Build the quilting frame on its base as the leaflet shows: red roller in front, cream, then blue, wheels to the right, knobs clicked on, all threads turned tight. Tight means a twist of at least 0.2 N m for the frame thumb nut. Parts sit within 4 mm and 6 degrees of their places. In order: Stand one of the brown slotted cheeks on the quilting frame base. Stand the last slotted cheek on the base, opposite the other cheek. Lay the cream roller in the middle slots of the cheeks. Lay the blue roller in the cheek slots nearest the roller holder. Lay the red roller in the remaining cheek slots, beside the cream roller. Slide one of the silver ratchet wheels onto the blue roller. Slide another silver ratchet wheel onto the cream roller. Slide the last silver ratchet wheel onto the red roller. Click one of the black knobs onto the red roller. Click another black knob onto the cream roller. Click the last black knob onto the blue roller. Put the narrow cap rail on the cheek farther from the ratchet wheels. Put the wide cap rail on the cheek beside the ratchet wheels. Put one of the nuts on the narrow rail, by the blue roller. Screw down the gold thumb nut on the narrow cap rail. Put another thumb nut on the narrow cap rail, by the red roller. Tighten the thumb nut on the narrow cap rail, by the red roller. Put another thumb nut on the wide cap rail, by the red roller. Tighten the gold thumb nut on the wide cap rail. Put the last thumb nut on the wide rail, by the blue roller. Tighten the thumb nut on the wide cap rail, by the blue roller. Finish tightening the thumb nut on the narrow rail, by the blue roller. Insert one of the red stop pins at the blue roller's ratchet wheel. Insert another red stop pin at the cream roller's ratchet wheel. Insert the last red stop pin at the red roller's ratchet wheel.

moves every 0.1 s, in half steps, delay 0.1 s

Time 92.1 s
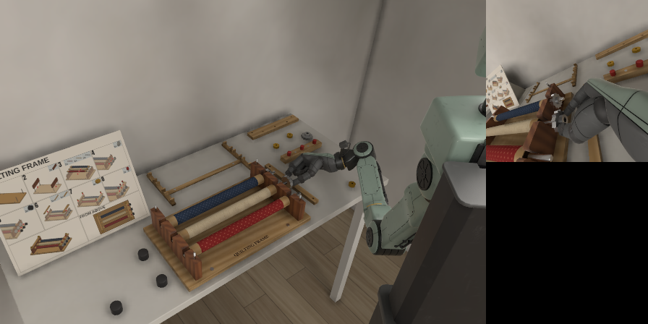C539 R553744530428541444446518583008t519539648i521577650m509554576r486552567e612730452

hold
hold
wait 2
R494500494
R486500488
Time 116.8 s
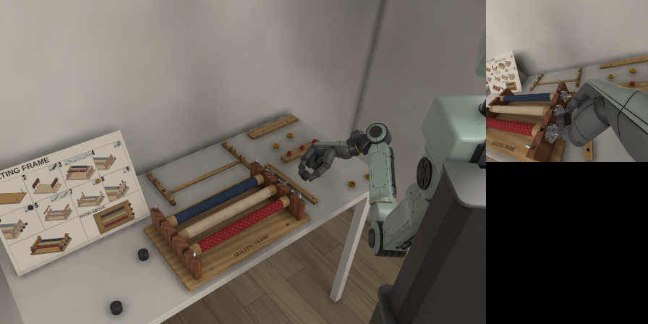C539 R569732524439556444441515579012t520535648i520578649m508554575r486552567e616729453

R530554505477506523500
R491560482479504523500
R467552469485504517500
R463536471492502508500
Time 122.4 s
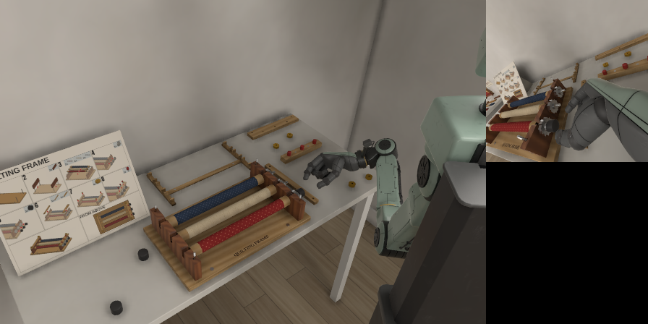C539 R571737524434545440440515578026t519525648i520588650m508552589r487548579e618730451

R427464464521486481500
R408476449520488485500
R404482445518490487500
R404484447516490487500
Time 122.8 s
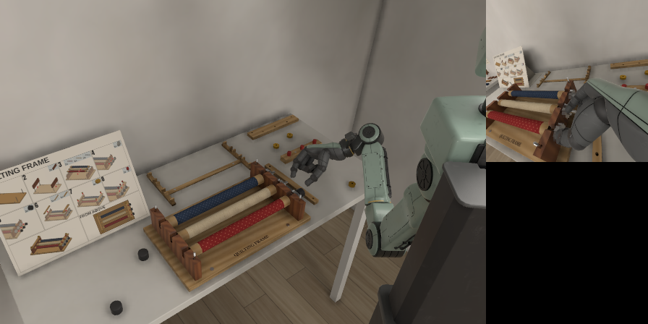C539 R553730514449565444434512574026t519525648i520588650m508552589r487548579e610731449

R404486447516490487500
R404486445516490489500
R404486445516490489500
R404486445516490487500
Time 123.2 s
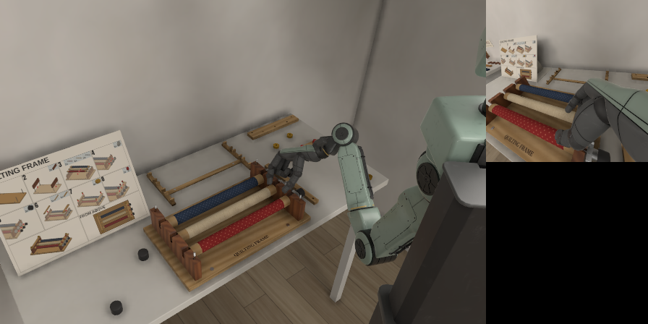C539 R535727504459575448430510570026t519525648i520588650m508552589r487548579e604732446

R404486445518492487500
R406488443518492489500
R408490441516490489500
R408492439516490487500
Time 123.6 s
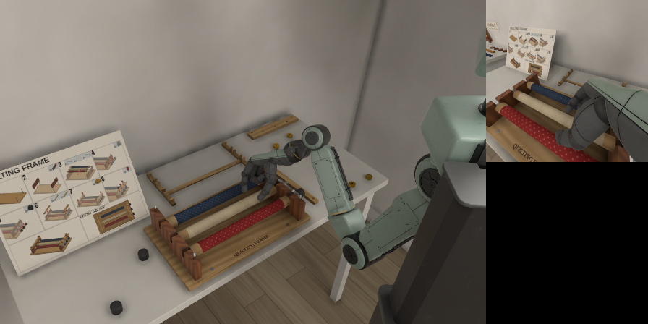C539 R515725492470585456426508566026t519525648i520588650m508553589r487548579e594731444

R408494437516490487500
R410496435518490487500
R410496433518490489500
R412498431518490491500
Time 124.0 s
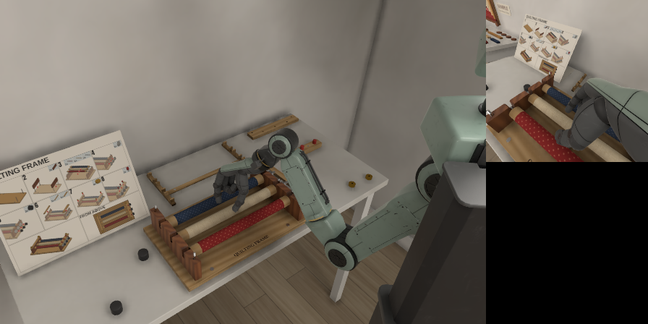C539 R495725478483592465421508561026t519525648i520588650m508553589r487548579e581729441

R414502431520490491500
R416504429520490493500
R417506427520492493500
R419506425520492493500
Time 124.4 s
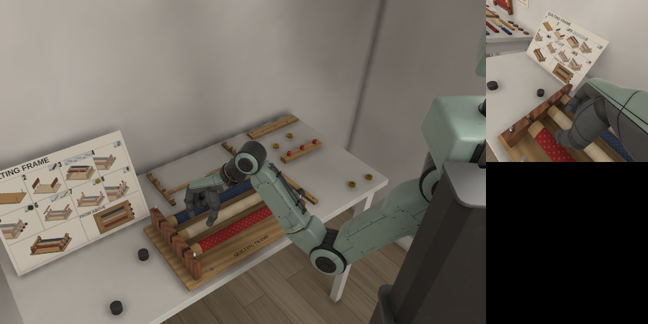C539 R476725463491597478417505556026t519525648i520588650m508553589r487548579e569725435

R419508423520490493500
R421512423520490493500
R421514423520490493500
R423514423520490493500
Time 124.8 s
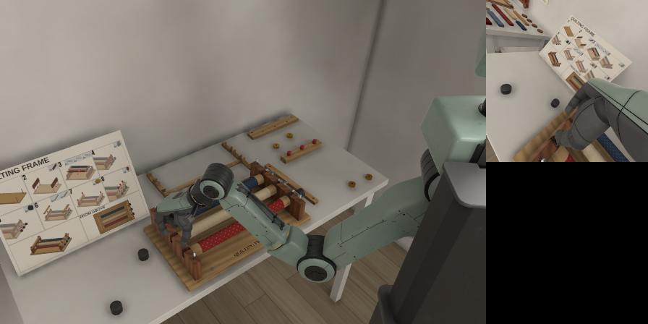C539 R459728446499600493414503551026t519525648i520588650m508553589r487548579e557721426

R423514421520490493500
R425516420518490493500
R425516420518490493500
R425516422520490493500
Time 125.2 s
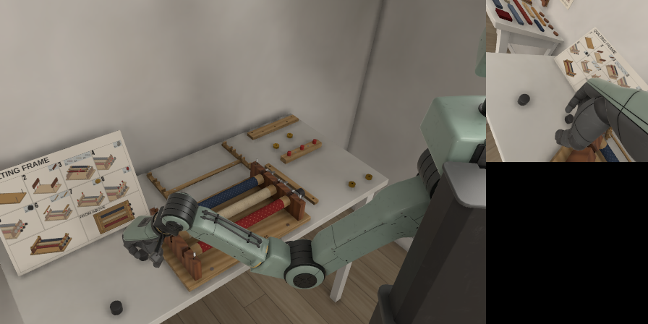C539 R442731429506600507410502544026t519525648i520588650m508553589r487548579e546713415

R427518426520490495500
R440530438518490495500
R452544450518490495500
R465554463516492495500
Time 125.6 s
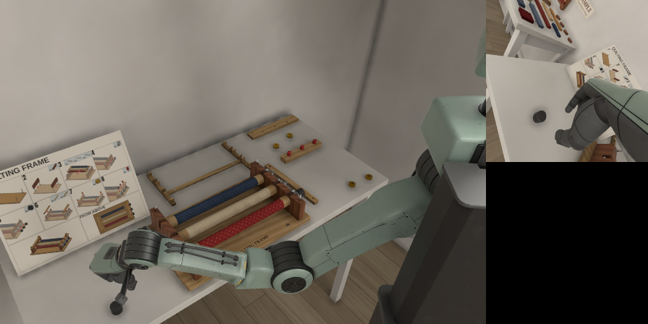C539 R428737414511597523407501538026t519525648i520588650m508553589r487548579e535702404

R481558481514494498500
R494550494510494500500
R500528502
hold
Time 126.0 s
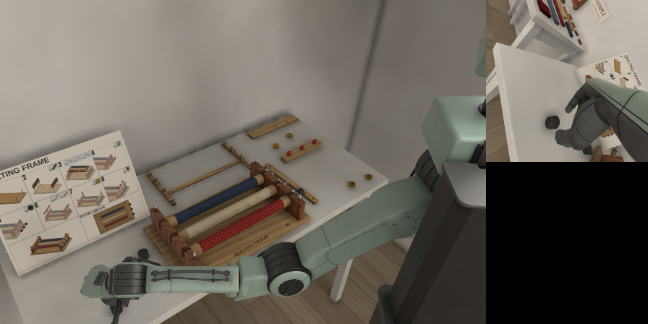C539 R424747410512594533406500533026t519525648i520588650m508553589r487548579e532698399

hold
hold
R500500500
R500502500
R500514500
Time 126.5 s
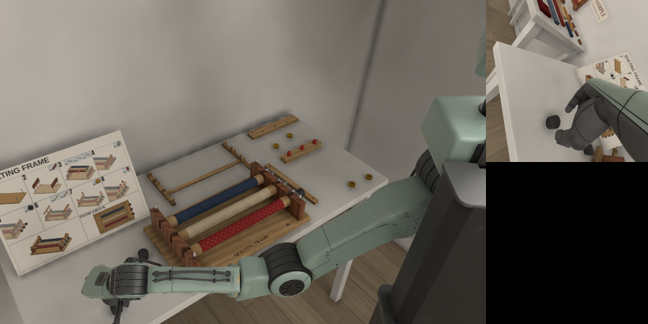C539 R424748410511594532406500533026t519525648i520588650m508553589r487548579e532698399

R500530502
R500540502
R500538502
R500524500
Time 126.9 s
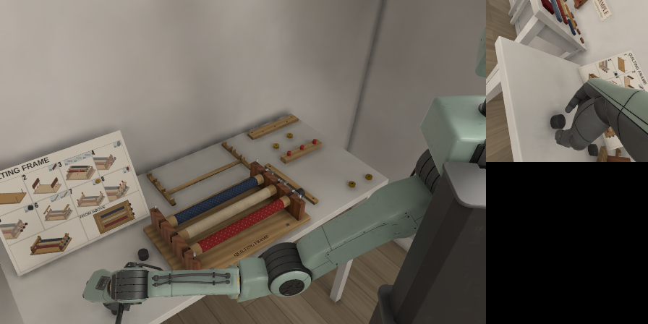C539 R424754410511594532406500533026t519525648i520588650m508553589r487548579e532698400

hold
hold
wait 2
Rt500502500i500497500
Rt500504500i500495500
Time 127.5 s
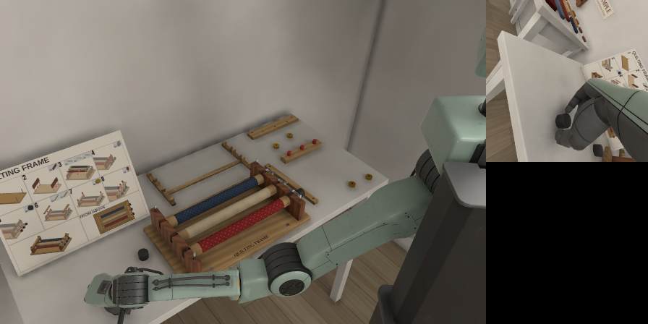C539 R424756410511594532406500533026t519525648i520588650m508553589r487548579e532698400

Rt500504500
Rt500504500i500495500
Rt500503500i501495500
Rt500503500i501495500
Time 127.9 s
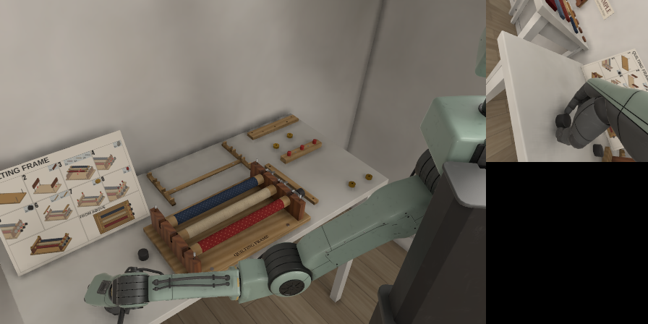C539 R424756410511594532406500533019t520529648i520583650m508553589r487548579e532698400

Rt500503500i501495500
Rt500504500i500495500
Rt500501500i500498500
Rt501507498i501492498m500500498r500500498
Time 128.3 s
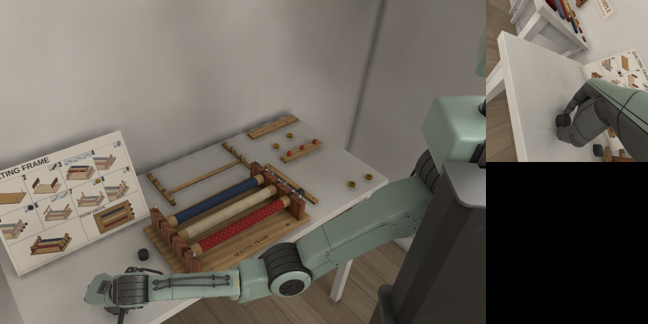C539 R424756410511594532406500533015t520531649i521579651m508553589r487548579e532698400

Rt501514496i502486495m500500496r500500496
Rt501517495i502483494
R500490500t501518496m500500496r500500496
R500466502496502500500i502484496m500500496r500500497
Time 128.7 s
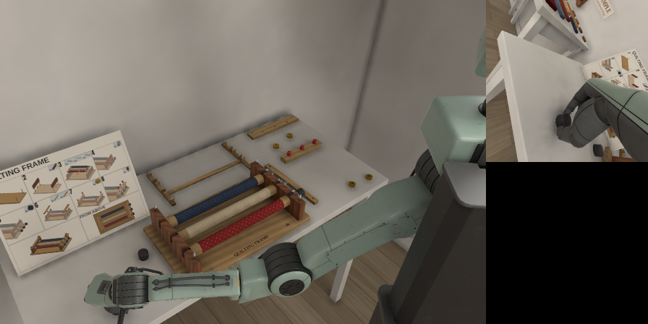C539 R424756410511594532406500533013t519532648i521576649m508553586r487548576e532698400

R504438506492506502500m500500496r500500497
R510416512486508502500m500500496r500501497
R521414521480510503500
R535424537478512505500t503516496i503483495m500500496r500501497
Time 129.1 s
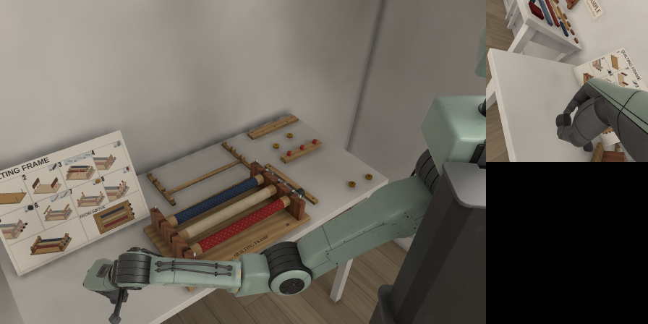C539 R426739412510597522408501538013t519533648i521577650m508553580r487549571e534700403

R546440546478512505500
R558456556480512505500m500500497r500501497
R570470568480512505500m500501498
R579482573480512505500
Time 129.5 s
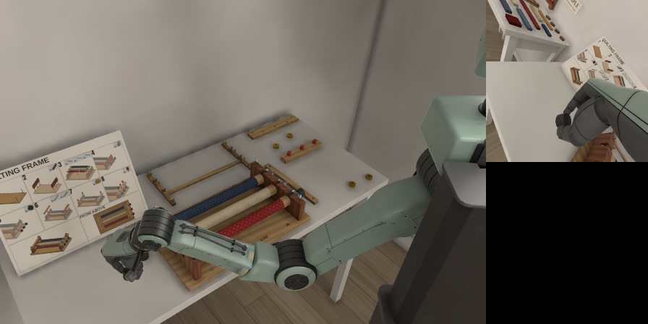C539 R436730422507600508411502545013t519533648i521577650m508553577r486550569e538706409

R583488577480512505500m500501499r500502499
R583492577480512503500
R583492577480510503500
R583492577480510505500
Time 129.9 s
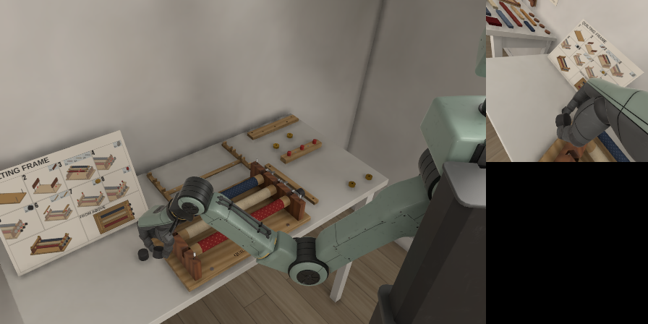C539 R454727438502600492415505552013t519533648i521577650m508554576r486552567e550716420

R583492579480512505500
R585492579480512505500
R585494577480510505500
R583496577480510505500
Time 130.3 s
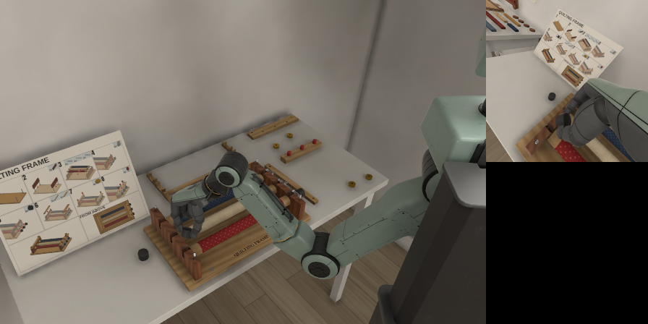C539 R472725454495597477419509557013t519533648i521577650m508554576r486552567e561723429

R583498577480512505500
R583498577480512505500
R585500577480510505500
R585502577482510507500
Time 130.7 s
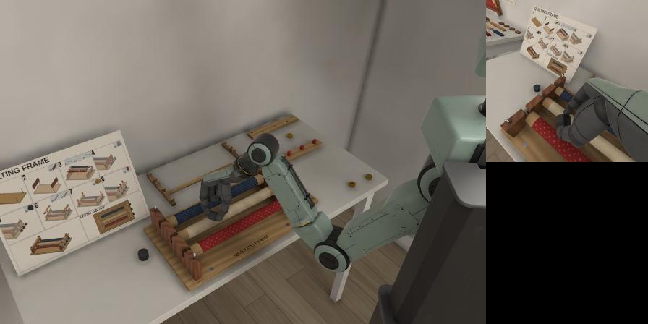C539 R489724470488592464423514562013t519533648i521577650m508554576r486552567e573726438

R585504575482512507500
R583504575482512509500
R583506575482510511500
R583508575482510511500
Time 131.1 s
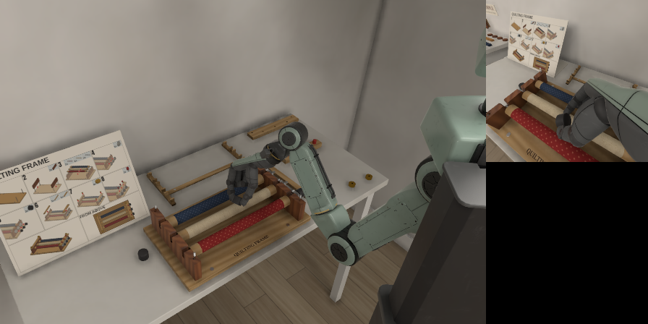C539 R510725489477584452428518567013t519533648i521577650m508554576r486552567e587729446

R583508575484510509500
R583508573484510509500
R583510573484510511500
R583512573484512511500
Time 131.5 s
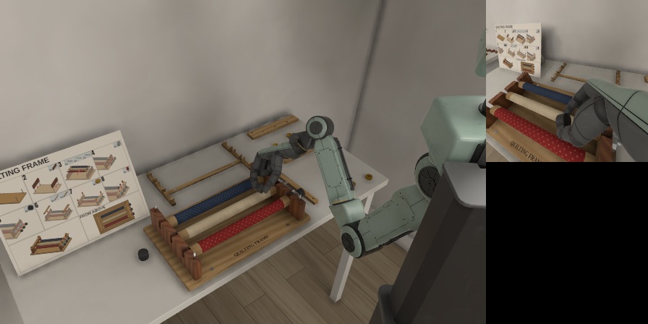C539 R528726505466575444431521569013t519533648i521577650m508554576r486552567e597728453

R583514573482512511500
R582516571482510511500
R583516573484510509500
R583514573484512509500
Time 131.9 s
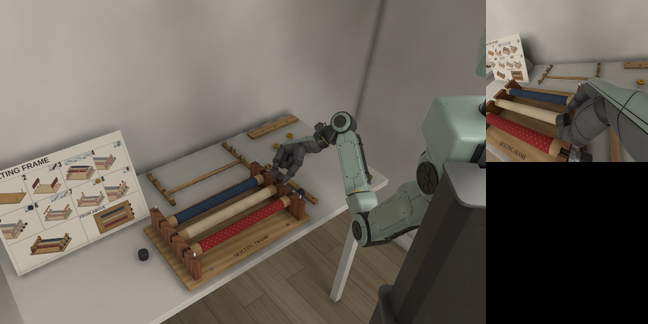C539 R543729519457565438435525572013t519533648i521577650m508554576r486552567e603727458

R582514571484512511500
R578522567482512513500
R570530564480514513500
R537544539478516515500
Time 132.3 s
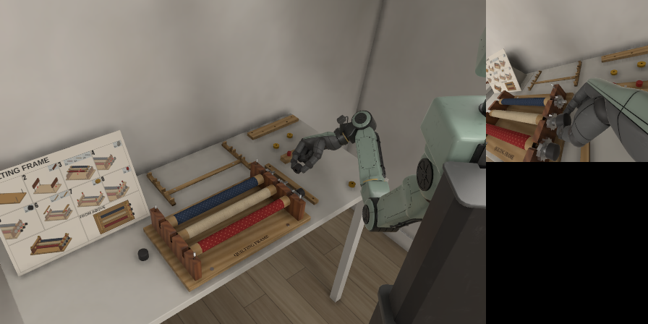C539 R562733536444549434439530574013t519533648i521577650m508554576r486552567e614720469

R498556504479516517500
R471554479482514515500
R463542471488510508500
R469526475494506504500t504517496
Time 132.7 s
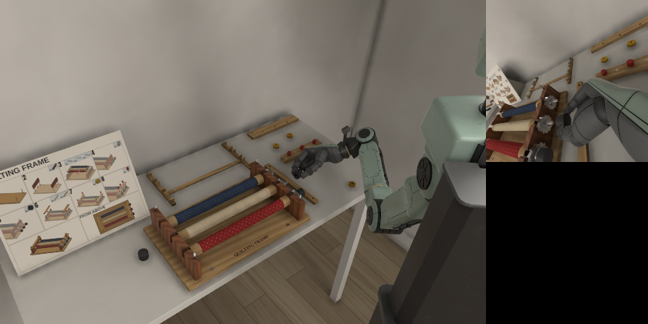C539 R559742535434534434443534575013t519533648i521577650m508554576r486552567e614722466

R479510485498504502500
R490502492
hold
hold
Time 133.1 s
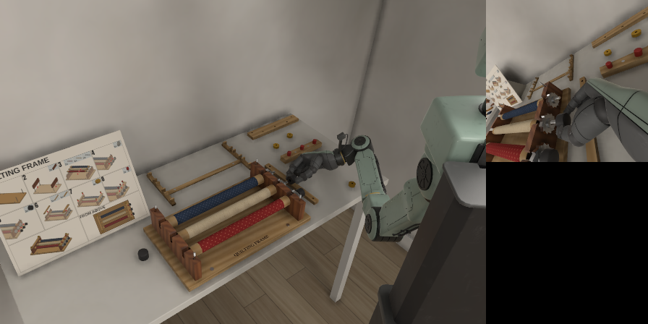C539 R555745532432532435444534575013t521533649i521577650m508554576r486552567e613725461

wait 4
Rt501516496
hold
hold
R496502496498498502500
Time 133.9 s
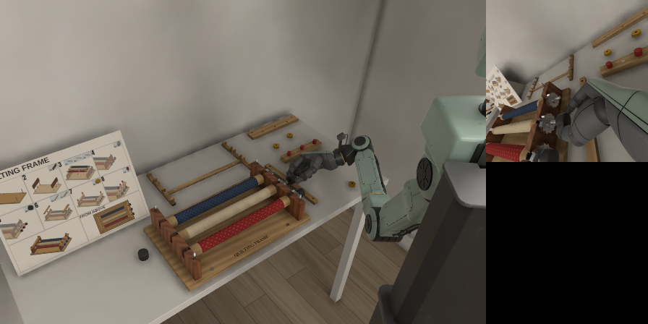C539 R555745532432532435444534575013t520533648i521577650m508554576r486552567e613725461

R490502492496496504500
R488502490
R488500490
R488500490
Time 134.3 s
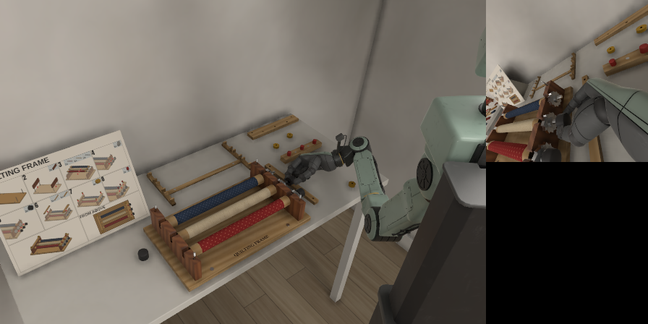C539 R553745531432530433442535574013t520533648i521577650m508554576r486552567e612726460

R490500492
R494500494
R498500498500500502500
hold
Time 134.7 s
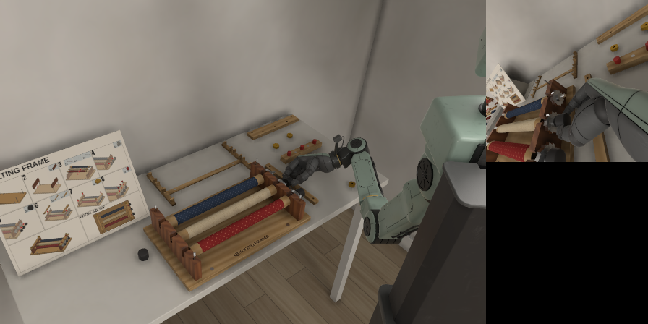C539 R551745529432530433442534574013t520533648i521577650m508554576r486552567e612726459

hold
R494500494t503521494i503479493r500499500
R488500490t504533488i505468486m500500501r500499501
R486500488t505537485i507464483
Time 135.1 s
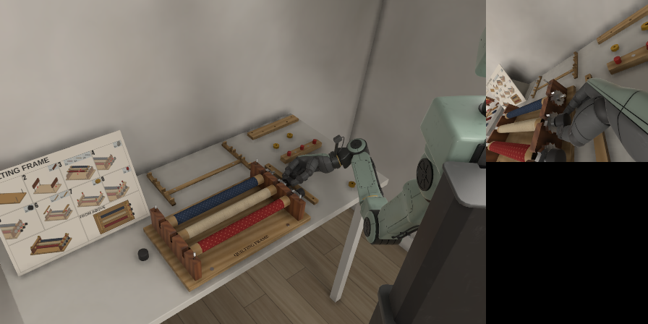C539 R551745529432529433442534574013t520533648i521577650m508554576r486552567e611727459

R488500490t505539484i505462482m500499500
R492498492t508538485m500500499r500500499
Ri507463484
hold
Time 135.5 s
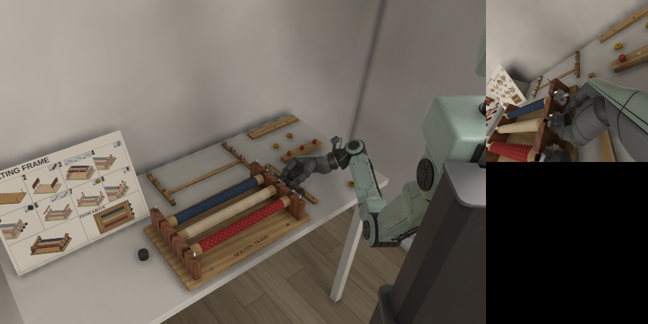C539 R549745528432530433442534574012t518534648i521576649m508554576r487551568e611727457

hold
hold
R500500498
R504500502
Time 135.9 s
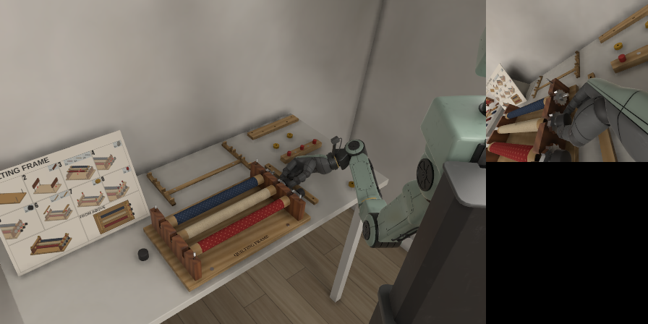C539 R549745528432530433442534574012t519534648i521576650m508554576r487551567e611727457

R508500504
R510500506
R508500506
hold
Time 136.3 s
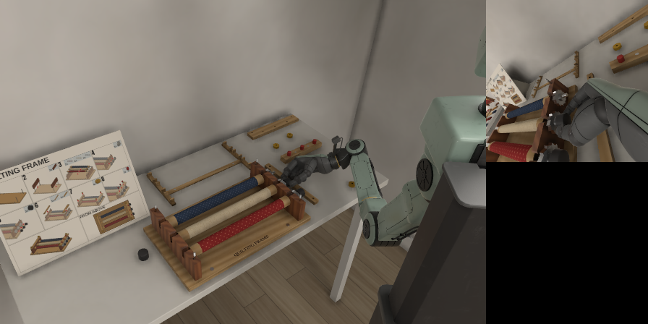C539 R550745528432529433442534574012t521534649i521576650m508554576r487551567e611727458

hold
hold
R506500502t502521494i503480494
Rt500501500i500499500
R504500502t500499500i500501500
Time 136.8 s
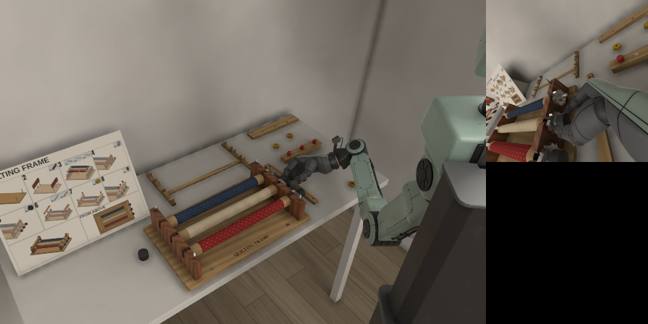C539 R550745528432530433442534574013t521533649i521577650m508554576r487551567e611727458

hold
Rt500500499
Rt500500499i500500499
Rt500496499i499503499m500500501r500500501
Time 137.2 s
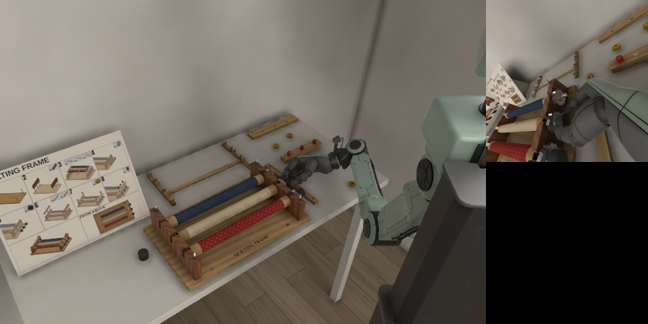C539 R550745528432529433442534574017t521531649i520579650m508554576r487551567e611727458

R500500500t499493500i499508499m500500502r500498506
Rt499492501i499511500m500498509
Rt499496500i499506500m500499510r500499506
Rt499499500m500498509r500499507
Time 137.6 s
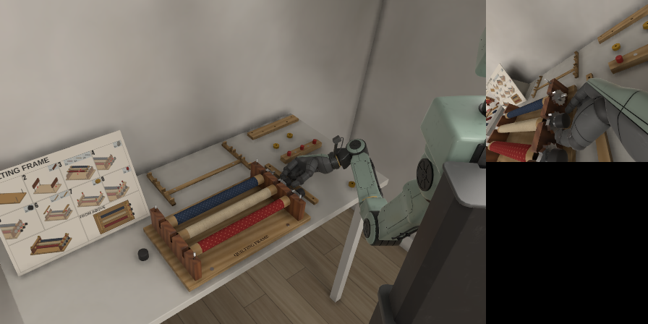C539 R551745528432529433442534574027t520524649i519588650m508553581r487549572e611727458

Rm500500506r500499506
R510500508m500500503
R527500519t500501500m500501502r500500502
R535494529504498496500
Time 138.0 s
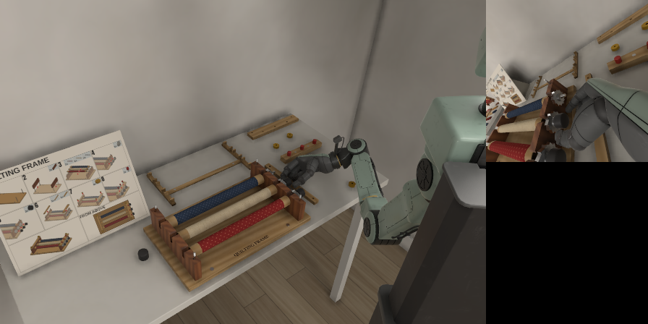C539 R553745530432529433442534574027t519524648i519589650m508552589r487548579e612726460

R533486537510496492500
R505468530514494488500
R457448515518496487500
R422434501520496489500
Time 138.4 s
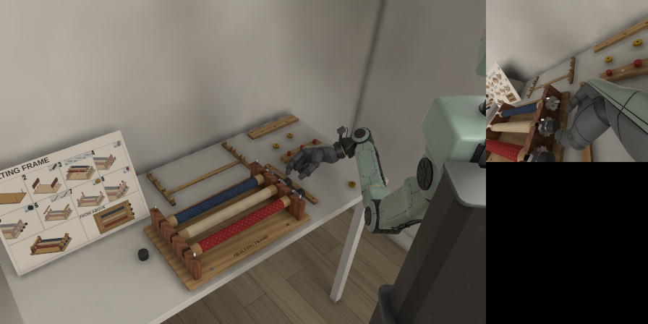C539 R553739537437541434442531575027t520524648i519589650m508552589r487548580e611722466

R412432493518496489500
R412438487518496491500
R411448479520496491500
R409458467520496489500
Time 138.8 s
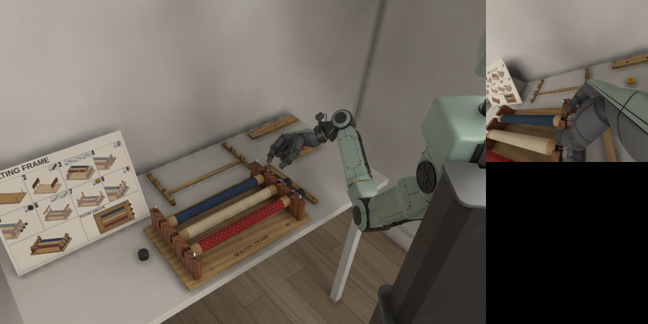C539 R536727534442553438442525577027t520524648i519589650m508552589r487548580e604721467

R404470453522492485500
R406482443523490483500
R412492437523490483500
R416500433523490483500
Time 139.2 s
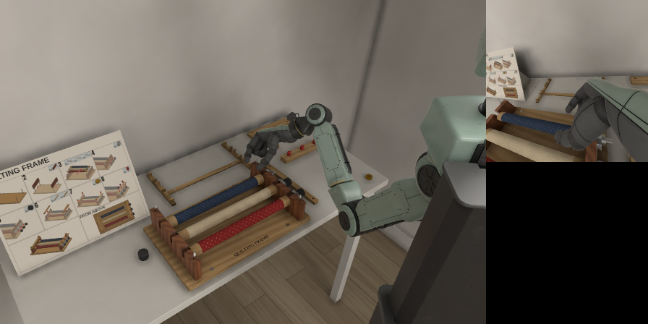C539 R514722522454572447439518577027t520524648i519589650m508552589r487548580e591722462

R416504431523490483500
R416504429524490485500
R414504429524490485500
R416504429521490483500
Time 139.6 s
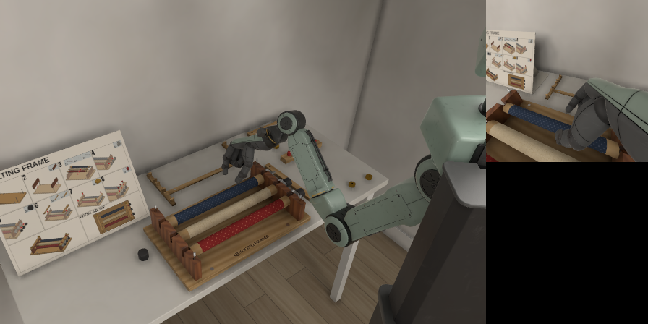C539 R498724509466584457436513576027t520524648i519589650m508552589r487548580e583723456

R416504431521490483500
R416504431524490485500
R416504429523490483500
R416504429523490483500
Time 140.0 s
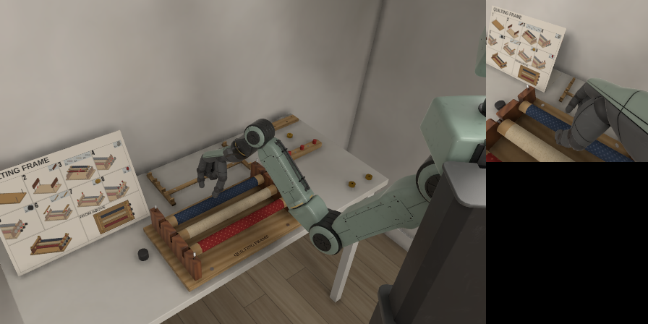C539 R478725492483594472431509572027t520524648i519589650m508552589r487548580e567721447

R414504429524490485500
R415506427524490485500
R415506427523492483500
R416506429523492483500
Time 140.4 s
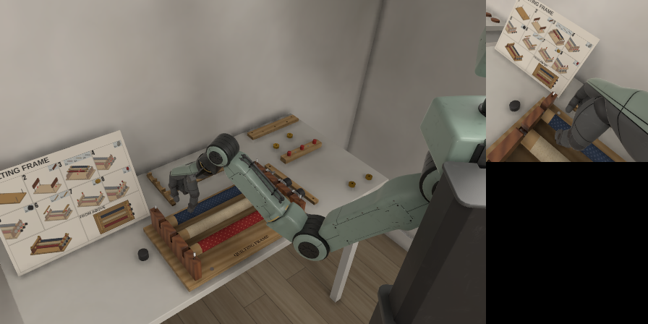C539 R462727478495599487427506568027t520524648i519589650m508552589r487548580e557717440

R416506429524490485500
R418512429524490485500
R422522431525488483500
R432542440525488483500
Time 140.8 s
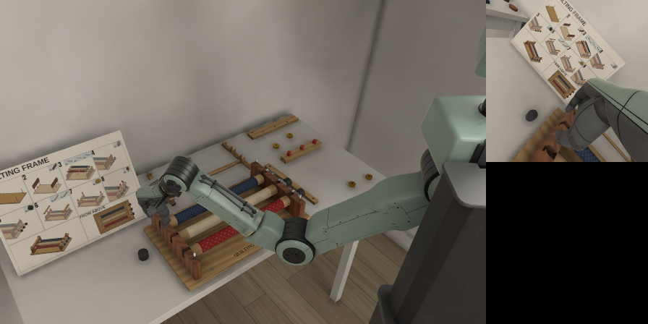C539 R442730462510599507422504563027t520524648i519589650m508552589r487548580e540706427

R448566456528490485500
R469576471526490489500
R488572486520492493500
R498550498512494498500
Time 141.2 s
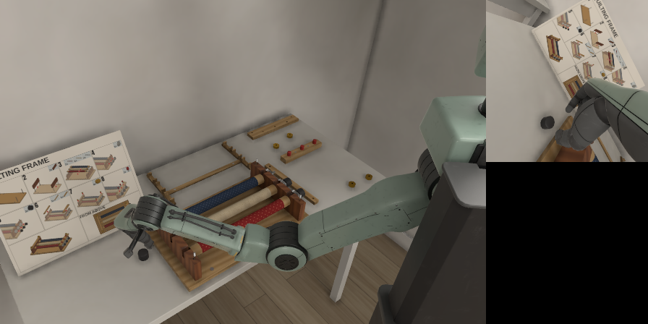C539 R434743455519595525418501558027t520524648i519589650m508552589r487548580e535702420

R500524502
hold
hold
hold
